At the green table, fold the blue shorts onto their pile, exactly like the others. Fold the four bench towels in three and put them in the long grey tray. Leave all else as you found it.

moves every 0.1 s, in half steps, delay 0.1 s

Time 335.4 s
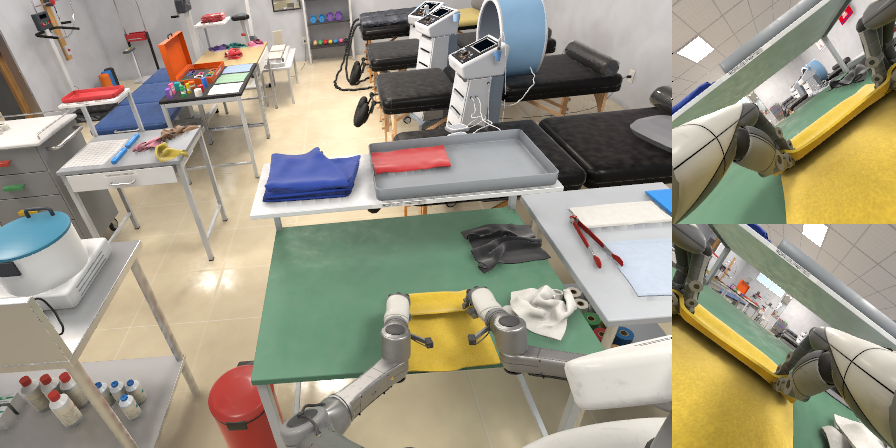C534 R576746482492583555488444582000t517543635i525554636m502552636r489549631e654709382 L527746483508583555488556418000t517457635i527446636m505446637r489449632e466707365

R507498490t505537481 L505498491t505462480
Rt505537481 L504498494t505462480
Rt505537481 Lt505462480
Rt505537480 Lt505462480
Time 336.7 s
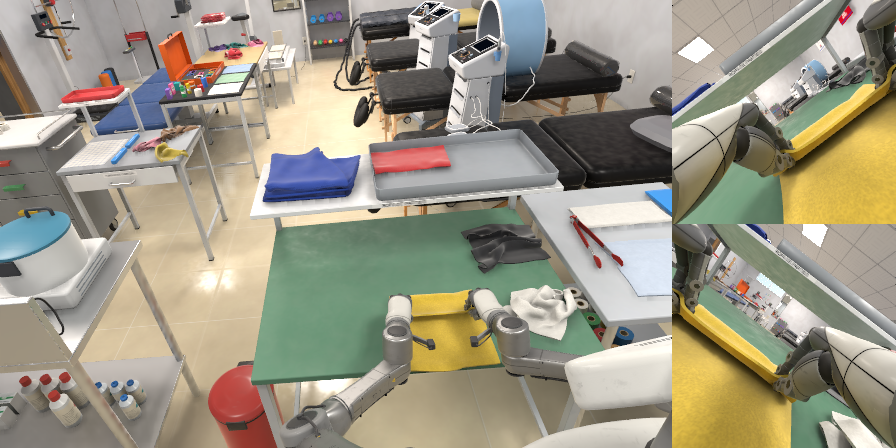C534 R577746481492583555488444582000t517543635i525554636m502552636r489549631e655709381 L528746482508583555488556418000t517457635i527446636m505446637r489449632e466707365

Rt504534483i495480490m503490494r500504501 Lt504465482i493519490m500511493r500498500
Rt500513494i499498498m503504499r500515503 Lt500487493i498499499m502494498r499484502
R501496497t496481500i501525502m502525501r499530503 Lt496519500i500476502m502472501r500466502
Rt494466500i500537499m501540501r500536500 Lt494536500i499464500m501466501r500465500
Rt494463500i500534498m502530499r500524498 Lt494538500i498467498m501474499r501479498
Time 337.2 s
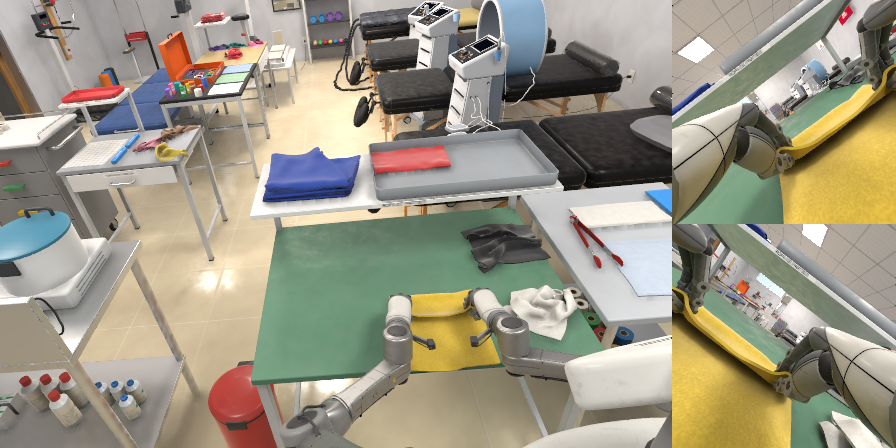C534 R577746481492583555488444582017t516536634i526569637m505568637r488572634e655709381 L528746482508583555488556418018t516464634i526431637m506428637r488424634e466707365

Rt497480499i499517498m502515498r501510498 Lt497520499i498482498m501485498r500489498
Rt498489499i499504500m501506499r500507499 Lt499510499i499494499m501493499r500494499
Rt499491499 Lt499508500
Rt498490500i500499500m500502500
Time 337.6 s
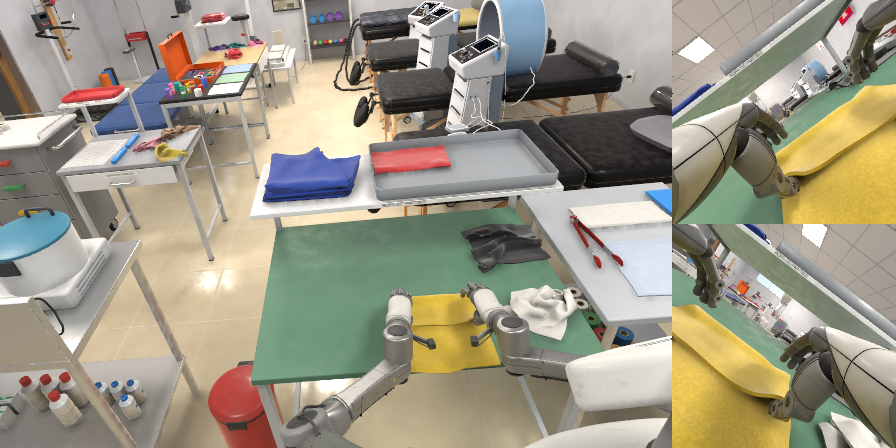C534 R577746481492583555489444582064t512513634i525594636m506593635r489592632e655709381 L528746482508583555488556418065t512488634i525406635m507407635r489407631e466707365

Rt498490500 Lt499508500
Rt498490500 L498502496t499509499i500501500
Rt498489500
Rt498489499 Lt499509499
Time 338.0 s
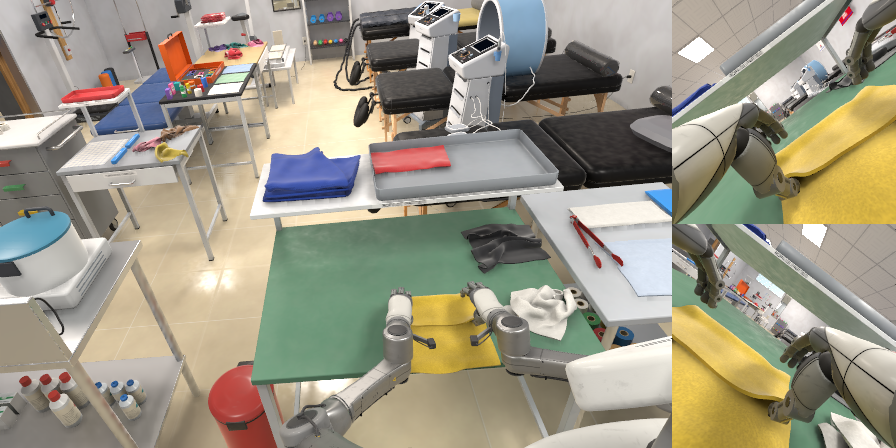C534 R577745481492583555489444582066t512511634i525593636m506594635r489594632e655709382 L528746481508583555488556418067t512489634i525406635m507407635r489406631e466707365

R502504495t498489499 L498500496t499509500
R501504493t498489499 L499500494t498509500
R503502492t498489499 L499500492500500500500
R502500490t498489499 L499500492t499508500
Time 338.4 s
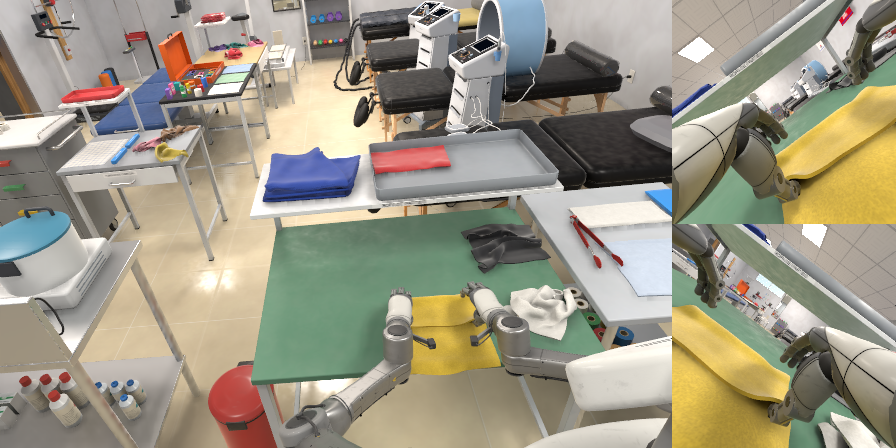C534 R576745481492583555489444582068t512509634i525593636m506594635r489594632e656709381 L528745481508583555488556418069t512492634i525407635m507407635r489406631e465707365

R504498489t498489499 L500498489
R503498488 L499496487
R504498485t499492500 L500496485
R503496481t499494500 L501494482t499504499
